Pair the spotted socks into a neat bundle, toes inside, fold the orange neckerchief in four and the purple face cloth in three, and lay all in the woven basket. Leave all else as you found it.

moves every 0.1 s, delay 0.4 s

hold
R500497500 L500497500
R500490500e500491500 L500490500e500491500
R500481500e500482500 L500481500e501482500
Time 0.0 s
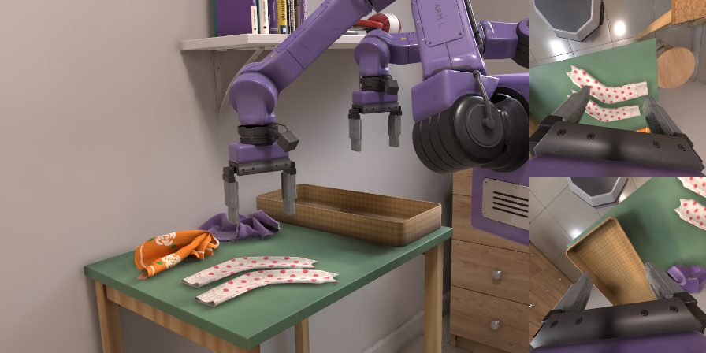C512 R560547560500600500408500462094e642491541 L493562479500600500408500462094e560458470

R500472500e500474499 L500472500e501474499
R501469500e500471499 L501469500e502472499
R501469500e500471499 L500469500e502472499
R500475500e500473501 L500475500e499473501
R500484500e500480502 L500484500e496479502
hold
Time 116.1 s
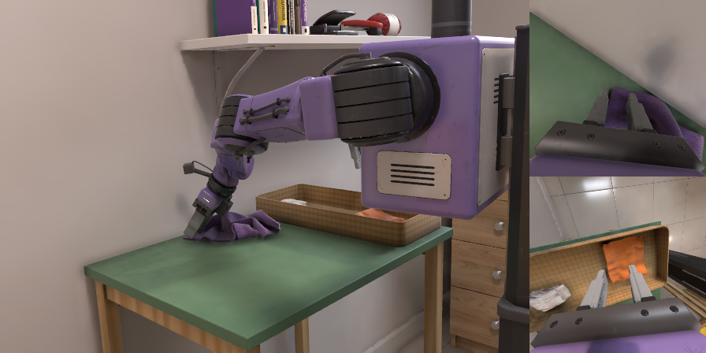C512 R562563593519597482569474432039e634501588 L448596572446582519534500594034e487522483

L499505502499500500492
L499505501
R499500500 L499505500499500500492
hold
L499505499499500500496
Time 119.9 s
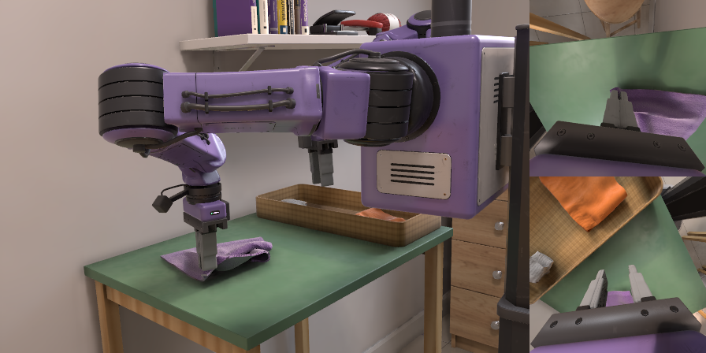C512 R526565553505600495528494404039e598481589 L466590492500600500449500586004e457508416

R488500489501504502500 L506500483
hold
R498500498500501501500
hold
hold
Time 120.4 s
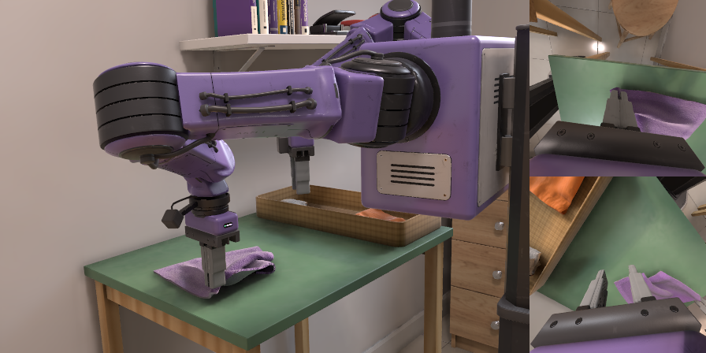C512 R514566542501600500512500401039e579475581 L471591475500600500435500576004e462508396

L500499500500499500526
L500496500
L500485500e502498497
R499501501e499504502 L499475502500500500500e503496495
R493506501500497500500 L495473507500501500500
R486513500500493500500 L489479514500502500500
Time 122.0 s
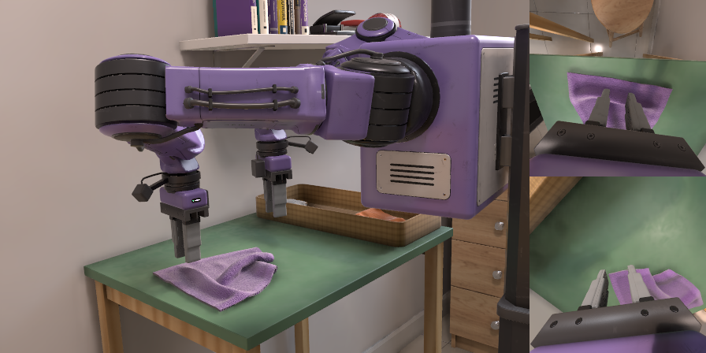C512 R499579541501600501537500407036e564486578 L455583493500600499441501581034e458505413

R485514499 L487512515
R493507499500499500500 L494507507
R498502500
hold
hold
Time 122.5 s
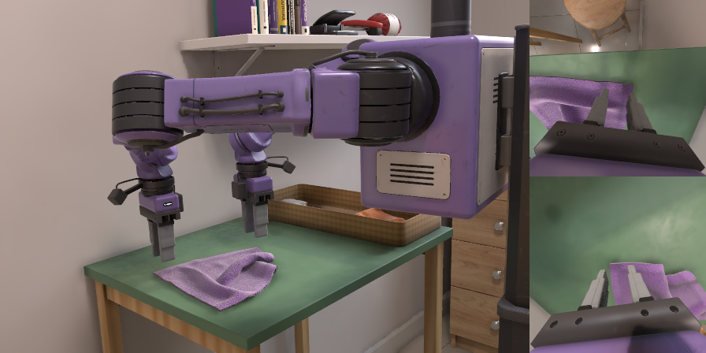C512 R488589541501600501552500414036e555498574 L442589510501600499447502585034e457510433

L500500500
R499504500500504501500 L499504501500496500500
R498511500500510501500 L499511504500489500500
R498517500500513500500 L498517505500485500500
R498518500500512500500 L499519505500487500500
R498517500500508500500 L499517503500491500500
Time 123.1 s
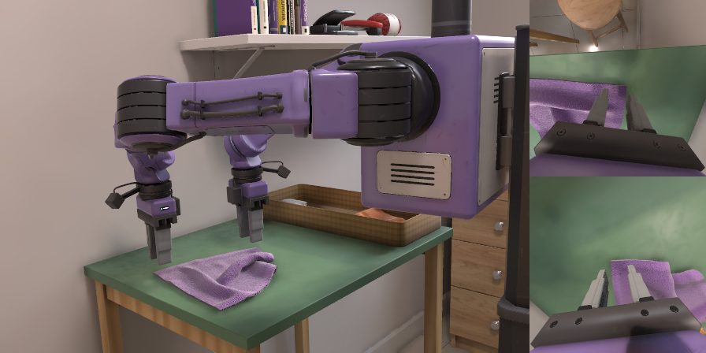C512 R485591541501600501553500415036e553500573 L440591513500600500448501585034e457511435

R499515500 L500515501e501510504
R500511500 L500511500
R500507500500501500500
R500506500500500500492 L500506499500500500492
R501506499 L501506499
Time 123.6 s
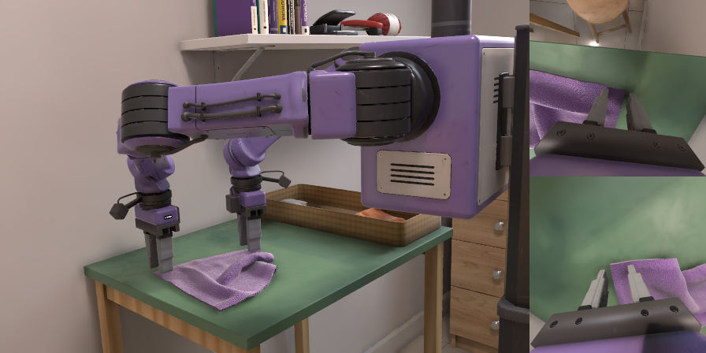C512 R485597542500600501541500409036e551502572 L439597515501600499436501577034e458513438

R501505500501500500492
L500506499500500500492
R500506502501500500492
L499506500500500500492
R499506502500500499494
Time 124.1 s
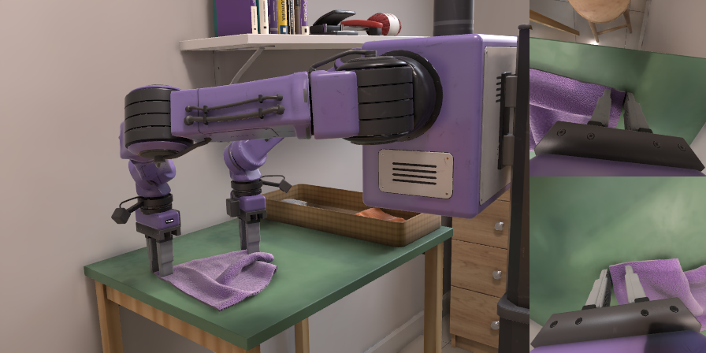C512 R485599541500600500539500408028e551503571 L440599514500600500434501575026e458515439

L499506501500500500496
R499506502501500499497
R499505503501500500500e500505501 L499506500500500500497
hold
hold
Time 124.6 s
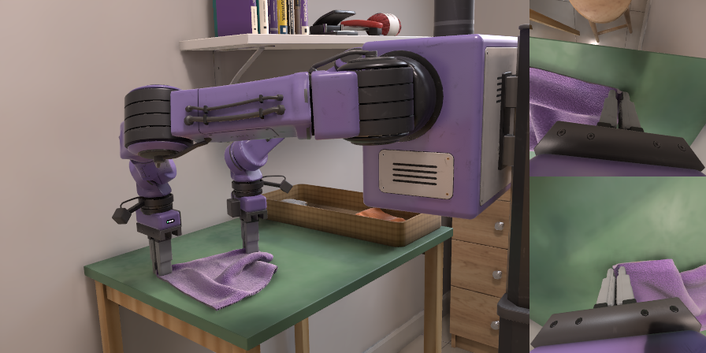C512 R485599540500600500539500408006e551503571 L440599514500600500434501575010e458515438

R499506502500500500497
R500503502 L499503500
R502492501 L502492498
R505478499 L506478496
R510460496500499499500 L512460492
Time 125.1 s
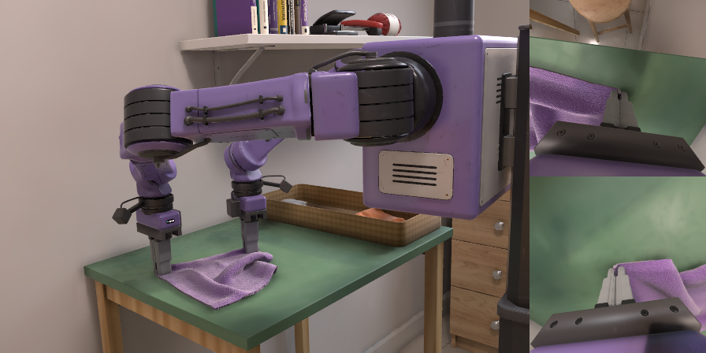C512 R485599540500600500539500408004e551503571 L440599514500600500434500575004e458515438

R514445492500498500500e515465507 L518445487e498471476
R520439489500495500500e520463508 L524438482e498469471
R523439487500492500500e522464508 L529438479500499500500e501470468
R527442485500489499500e524465507 L533442476499498499500e504470467
R529444484500488499500e524467506 L537444474499497499500e506471467
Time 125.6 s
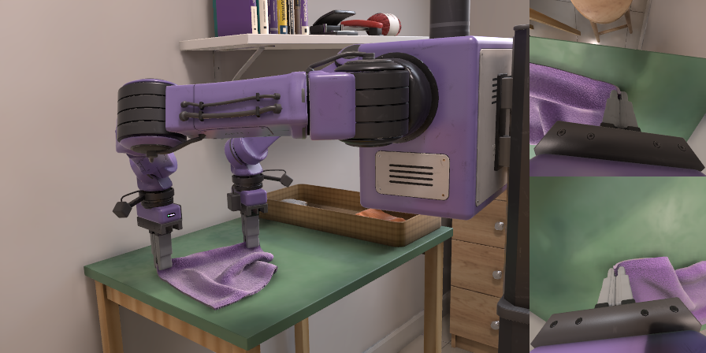C512 R486594540500600500539500408004e553499572 L441594513500600500434500575004e457511435

R532446482500487499500e525469504 L540446472e508472467
R533446481501487499500e525471503 L542447471499497499500e510474467
R533448481501487499500 L543448470e511476468
R533448481500487499500 L543448470499497499500
R533449481500487499500 L543449470
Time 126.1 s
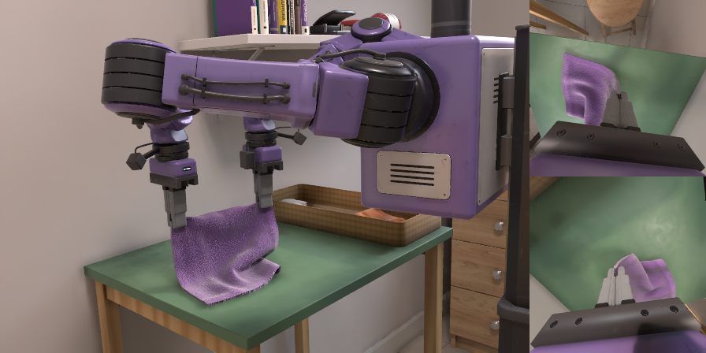C512 R495569535500600500549500413004e562484575 L452569505500600500433500574004e458499422

R533451481500488499500 L543451470499498500500
R533457480500489499500e523480498 L542457471499498500500
R531467480500490499500 L539467472
R528486480 L533486475499498499500
R522504483 L526504479
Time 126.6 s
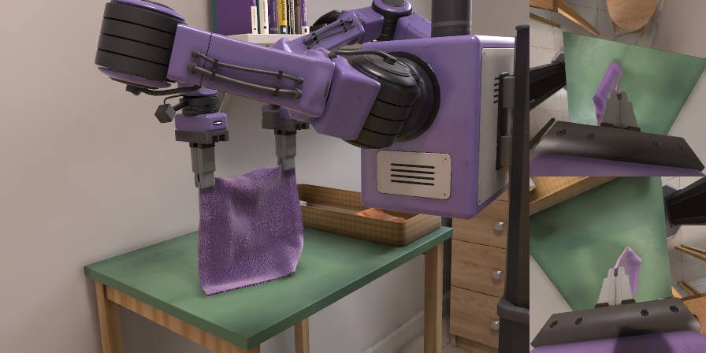C512 R508548527500600501563501422004e573472576 L469548492500600500430500571004e462489409

R508520494 L510520492e498510495
R493529507 L493529506e492513507
R479533519 L479533519e488513518
R472535526 L471535527e487511525
R468537530 L468537530e486513527
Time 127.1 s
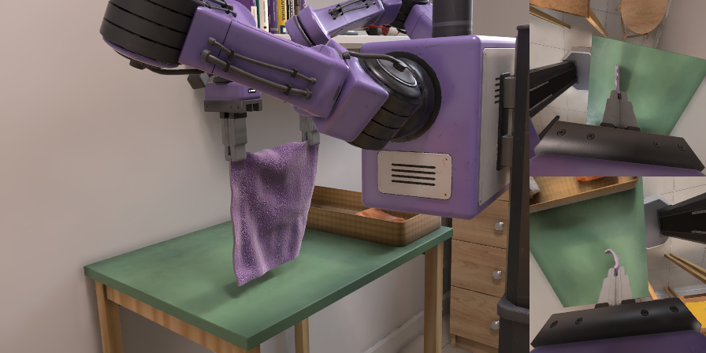C512 R520537518500600501572501430004e579466574 L483537481500600500428500570004e467484399

R467540531 L467540531
R466544531e482533509 L466543531
R465546532e482536508 L465546532
R464546533 L463546533
R463545534 L463545533
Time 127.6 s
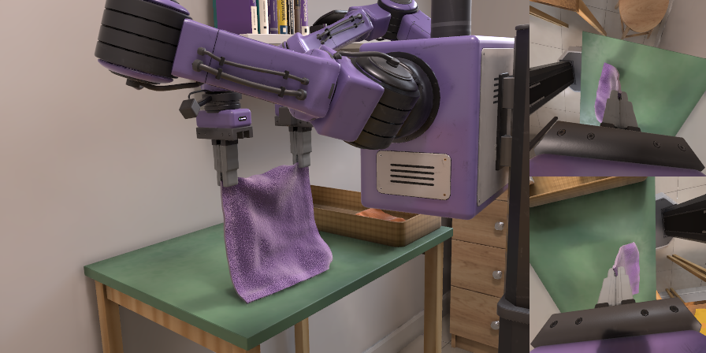C512 R513550525501600501572500430004e574473577 L477550487501600499428502569004e463488406

R462543535 L462543534
R462541535e482534498 L462541534e495525538
R463538534e483534497 L462538534e497526538
R465535532 L464535532
R471528527 L471528527
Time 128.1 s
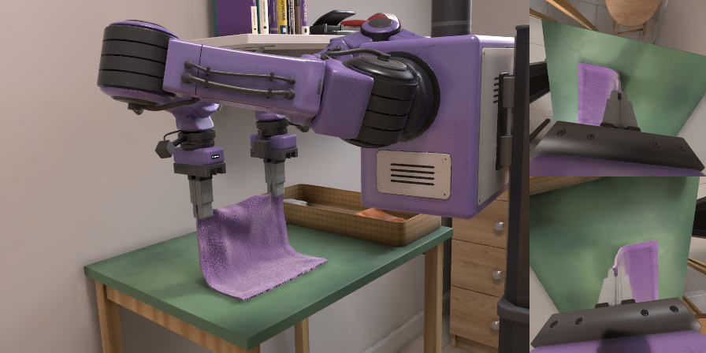C512 R499568538501600500572499430004e566486580 L463568501501600499428502570004e458496419

R478521520 L478521520
R487512512 L487512512
R494506506 L493506506
hold
L499500501
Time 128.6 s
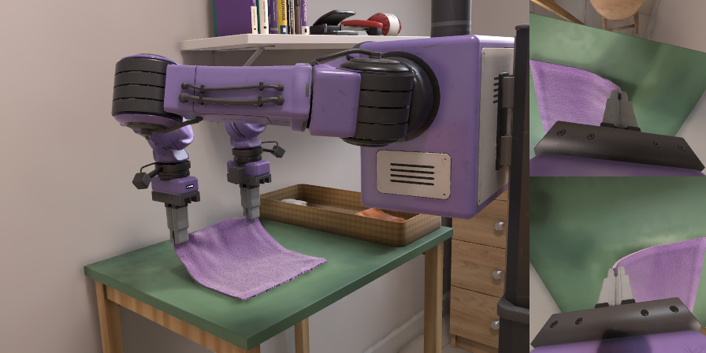C512 R486582551501600500572499430004e559499578 L450582513501600499428502570004e458505435

hold
hold
R509503492500499500500 L509503491
R518507483 L518507481
R528510475e510497508 L528510472e497500471
R534512470500499500500 L533512467e498501467
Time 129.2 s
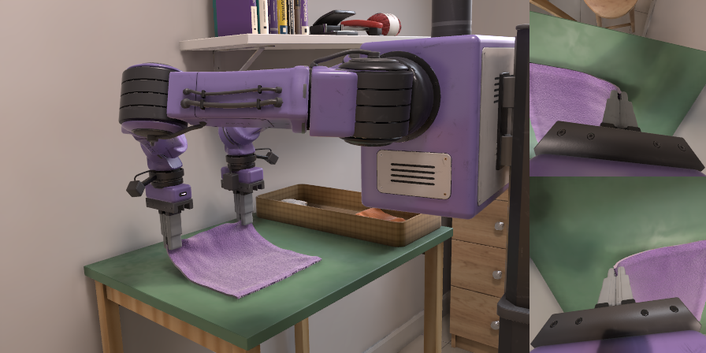C512 R482586555500600501572500430004e557502577 L446586518500600499428501570004e458507438

R535514468 L534515466500499500500e498503468
R534517470499499500500 L533517467e500503472
R529517474 L528517472e500505477
R524517480 L522517478e500506484
R514510488 L513510487
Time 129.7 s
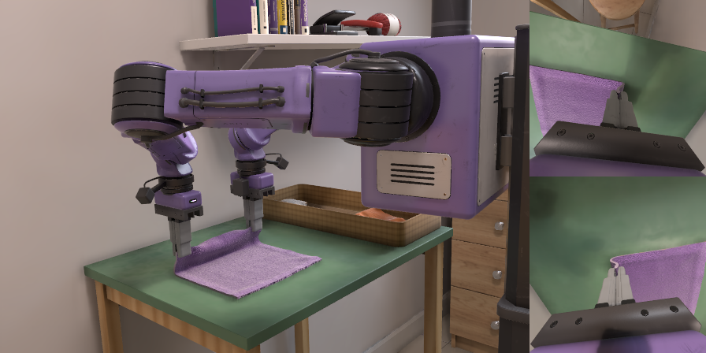C512 R487589550500600501572501431004e559501579 L451589512500600500428500570004e457507431

R507506494 L507506493
hold
hold
hold
R501499500500500500526 L499499500500500500526
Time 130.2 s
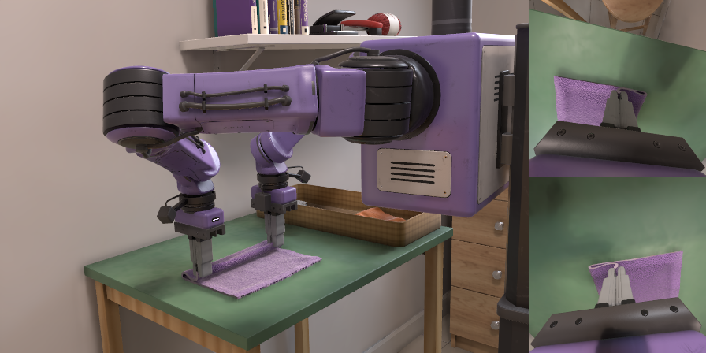C512 R499595538500600500573500431004e561501580 L463595499500600500428500569004e457509422

R502498499 L501498499
R509497492 L509497492
R518496484 L518496484
R525490478 L525490478
R528483476501500500504e504484500 L528484475500500500504
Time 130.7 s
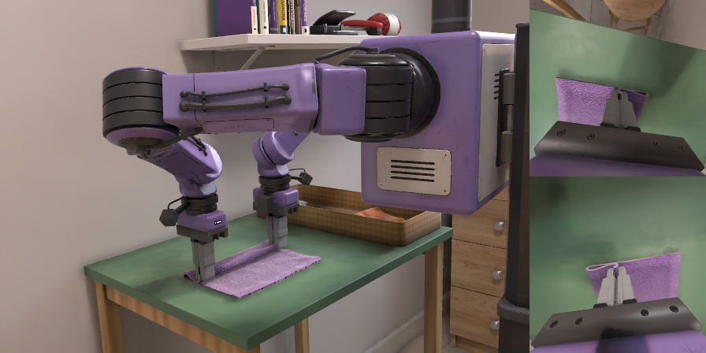C512 R500596538500600500573500431022e560501580 L464596498500600500428500569010e457509421

R530482474e504484500 L530482473e505493473
R532486473e503487499 L531486472e505496473
R528497476 L527497475e505500479
R522507481 L521507480e503503486
R513510489 L513510488e502506494
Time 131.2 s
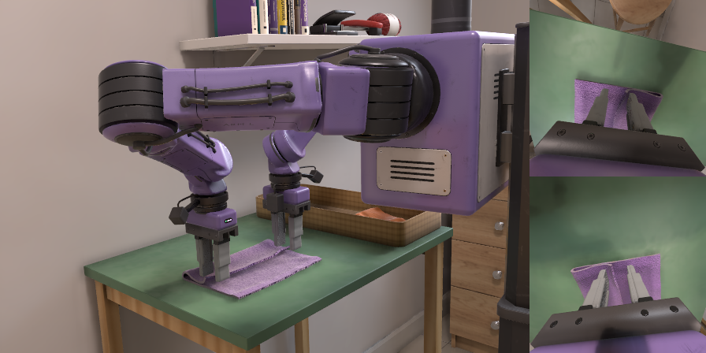C512 R507593531500600501573501431034e561497580 L470593492500600500428500569034e457506416

hold
hold
hold
hold
R502507499 L501507499
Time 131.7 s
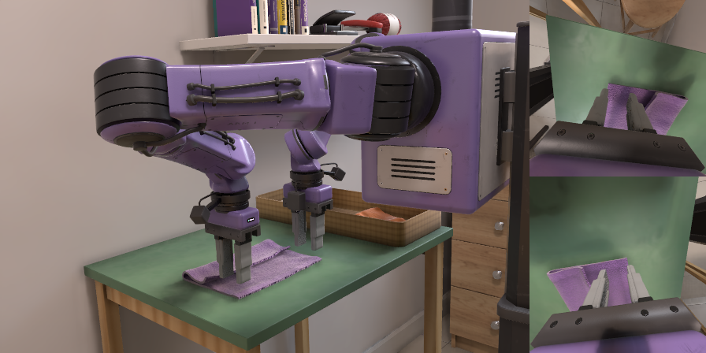C512 R516592522500600501573501431034e561494579 L479592483500600500428500569034e459506407

R503513498 L502513498
R504517498 L503517498
R503515499 L503515498
R502513499 L502513499
R501511500 L501511499
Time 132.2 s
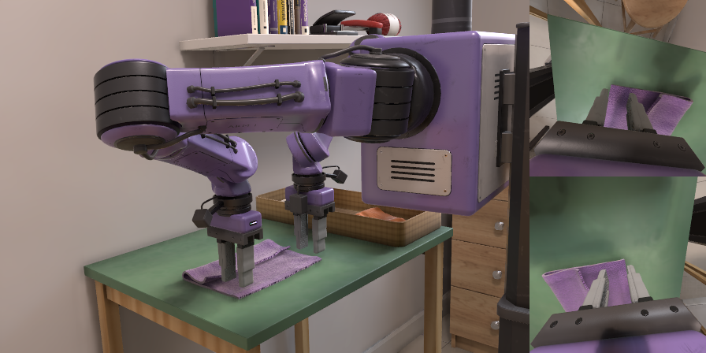C512 R517593522500600501573501431034e561495579 L480593482500600500428500569034e459507407

R500508500 L500508500
R500505500499499500492 L500506500500499499492
R499505501 L499506500499500499500
R499505501499500499492 L499506500499500499492
hold
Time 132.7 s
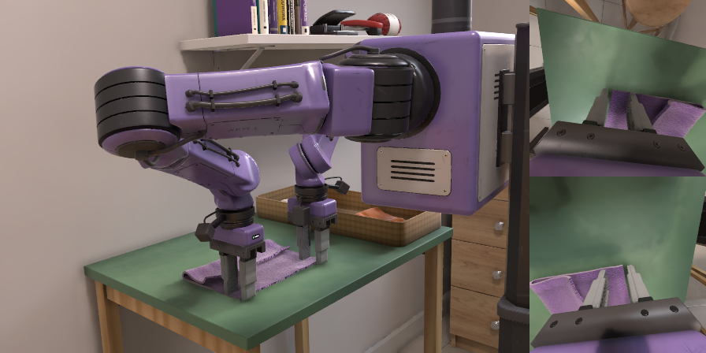C512 R518599521500600501573501431034e559498578 L481599482500600500428500569034e458509409

R500505500500500499492 L500505500499500499492
hold
R501505500499500498495 L501505499499500498495
hold
R501505500499500498497 L501506499499500499497
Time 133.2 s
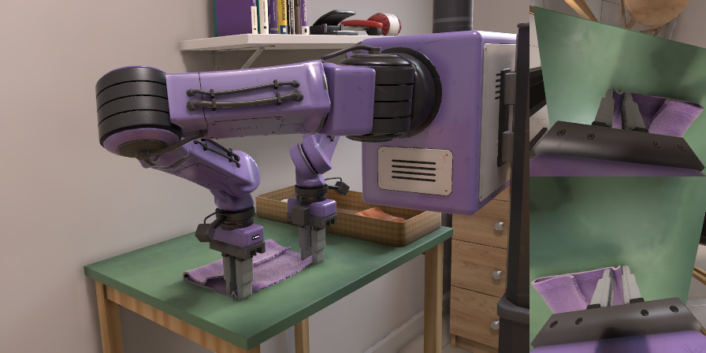C512 R518599522499600501573502431019e559498578 L481599482499600501428499569019e458509409

hold
hold
hold
R498495502496500495497 L498495501495500494500
R495484505492500491500e510500508 L494484504491500490500
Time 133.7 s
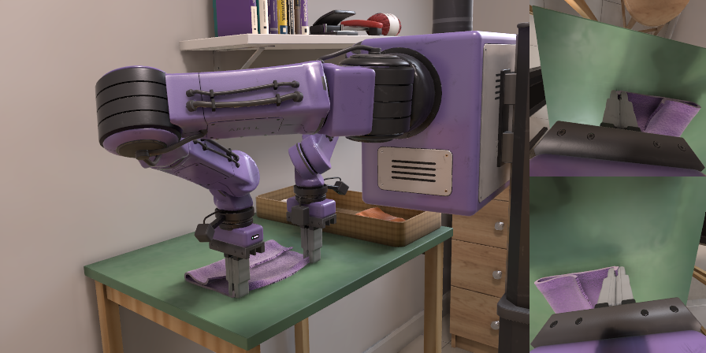C512 R518599522499600501573501431004e559498578 L480599482499600501428499569004e458509409

R488473511489500487500e513501511 L487473510488500486500
R481466517487500485500 L481466517487500485500e496486529
R475469522486500484500 L476468523486500484500e495487539
R471476526485500483500 L472475526485500483500e496495548
R468486528484500483500 L469486529486500483500
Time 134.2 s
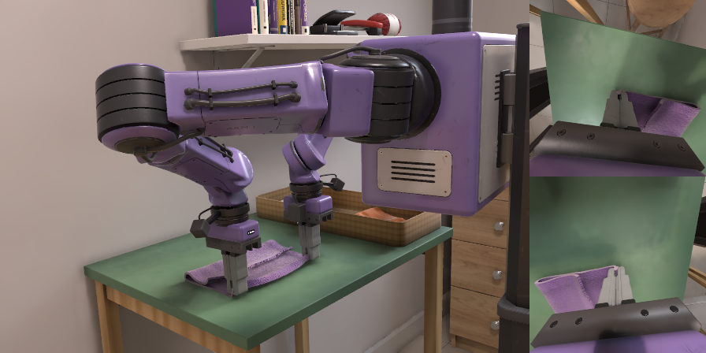C512 R517596523505600496573494432004e560498579 L479596483505600494428508569004e458508411

R469499527484500483500 L469498528486500483500
R472510524485500484500 L472510526486500483500
R477518520486500485500 L477518521486499484500
R484522514488500487500 L485522515488499487500
R490522508490500489500 L491522509491500490500
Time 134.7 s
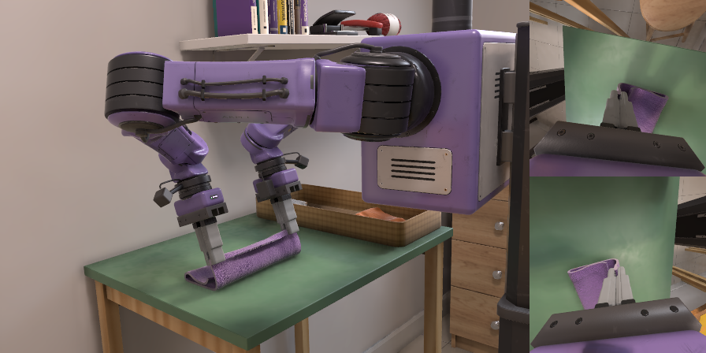C512 R508586531525595479569467435004e561501580 L470586491524594476432534565004e457504426

R495515504 L496515504495500494500
R498508501 L498508501
hold
L500501500
hold
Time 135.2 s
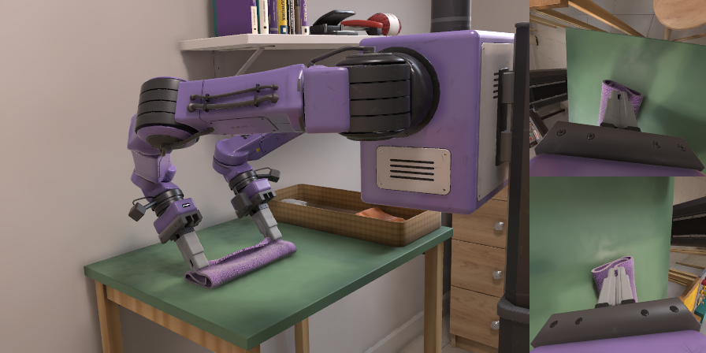C512 R499592539543581461560442444004e552514572 L462592500543581459441559556004e461513449

R500500500499500499500
R500500500 L500500500499500499500
hold
hold
hold
R500500501500500500526 L500499500500500500526
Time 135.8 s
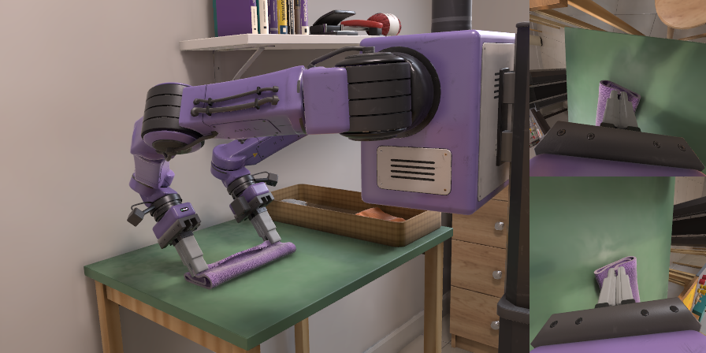C512 R498594540545580459558439446004e550516570 L461595500545579458443561554004e462515452

R498498502501500501500 L498497501501500501500
R492491508506500506500e505492507 L492491507506500506500
R485486513511502511500e509482512 L485486512510500512500
R484484512515509513500e512473516 L485480513513500515500
R488485508516518511500e513472516 L490478510513500515500e491480473
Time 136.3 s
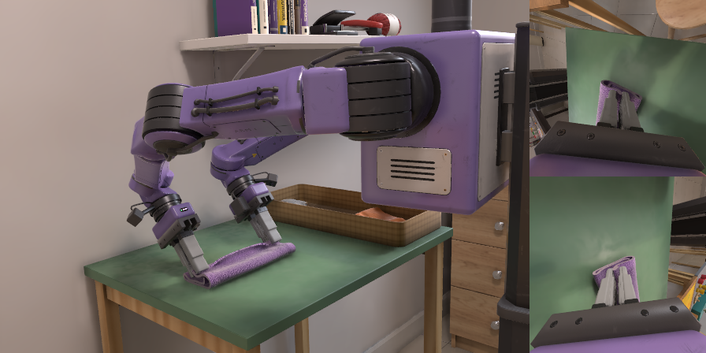C512 R498594540545579458558439446024e550517570 L461594500545578457443562554025e463515453

R494490502515527507500 L497479504511500513500
R498494497514533503503 L501482500510500511500
R499497495513537502500 L502484498508500509500
R500498495513538501505 L503487496508500508500
R501499495512538501500e508475503 L503488496507500508500
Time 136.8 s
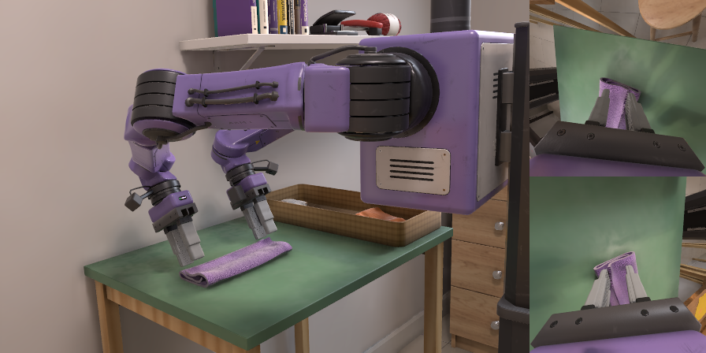C512 R494590544533589468559454434030e553510574 L457589504534589468436546561030e460509447

R501499495512538501505e505474499 L503489497508500508500
R501499495512538501500e503474496 L503490497507500509500
R501499496512538501504e499472491 L503490498508500509500
R501499496512538501500e496471486 L503490498507500508500
R502499496513538501504e493470481 L503490498508500508500
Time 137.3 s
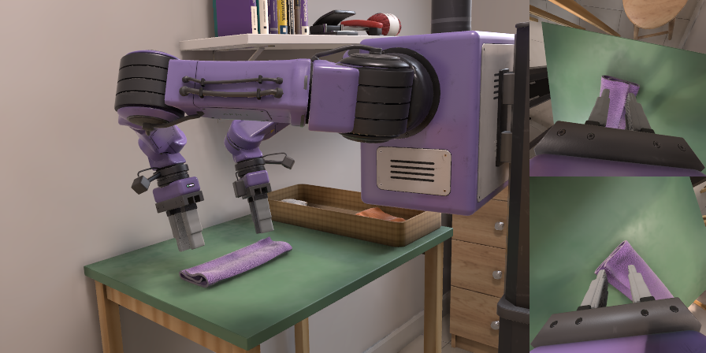C512 R493588542515595475519472406037e557499577 L458582503521596480431529566030e458503436

R502499496513537501500 L504488497507500508500
R502498495512535501500 L505485496507500508500
R503498493510530501500 L506481495506500507500
R503498492507524500500 L506480494505500505500
R502499494505515500500 L505484495503500503500
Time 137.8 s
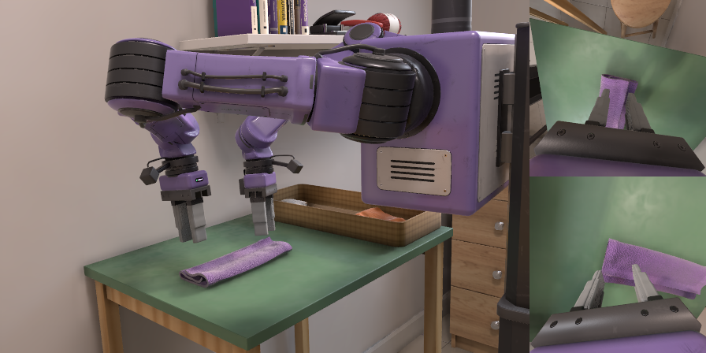C512 R494588540504599487467489406050e557487573 L459578502509599491428513568030e457500427

hold
hold
R500500500
hold
hold
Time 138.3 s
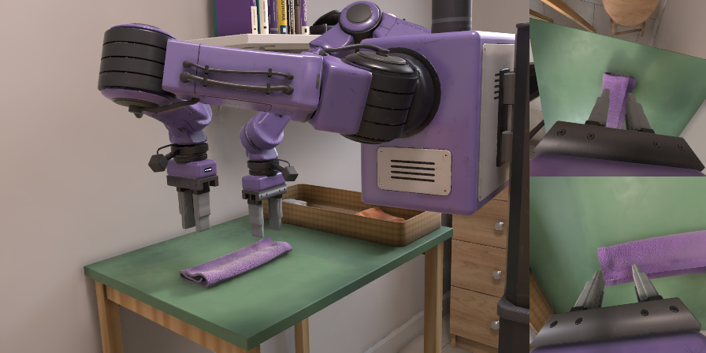C512 R495587537501600499433500426050e553478563 L461571500500600500427501569030e458496419

hold
R500502500
R500513501
R500525502
R500530502
R500528501
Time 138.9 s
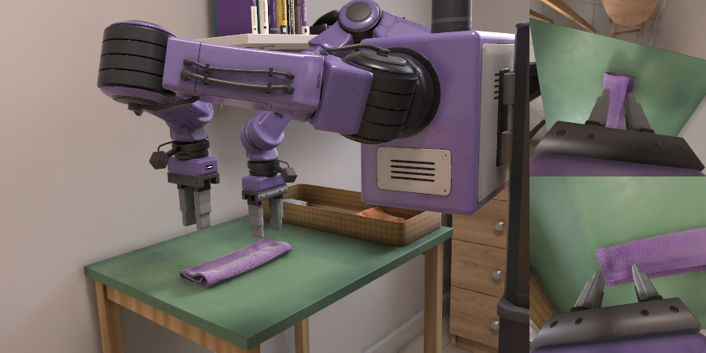C512 R495587537501600500432501427050e552477562 L461571500500600500427500569030e458495419

R500523501
R501519500
R501510500
R501506500500500500492
R500504500
